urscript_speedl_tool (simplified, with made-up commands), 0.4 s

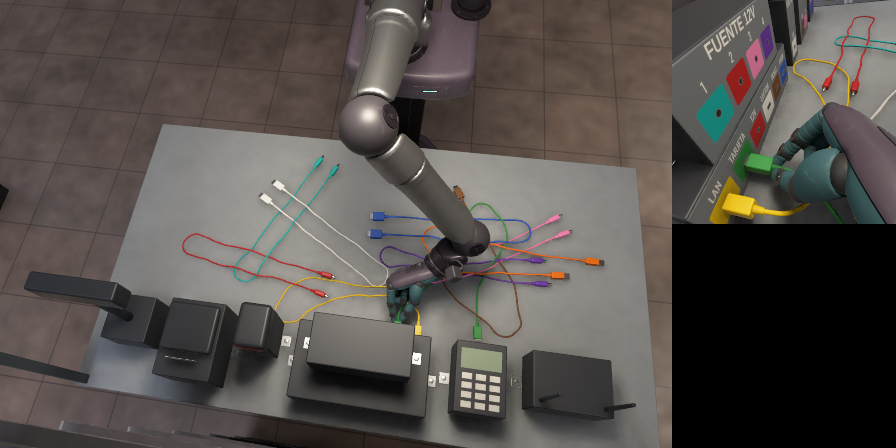R 64 1119 264, -15 72 -68, -98 0 21, 0, tips 13 41 124, 18 56 127, 6 45 63, -10 43 56, -22 41 51. Base. Camera 1950, -6 91 40, 100 7 0

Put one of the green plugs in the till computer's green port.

speedl(in_tool([0.007, -0.002, 0.005, 0.00, 0.00, 0.00]), a=5)
rq_move(255)
set_thumb([0.000, 0.000, 0.000])
set_index([0.000, 0.000, 0.000])
set_middle([0.000, 0.000, 0.000])
set_ring([0.000, 0.000, 0.000])
set_little([0.000, 0.000, 0.000])
set_base([0.000, 0.000, 0.000])
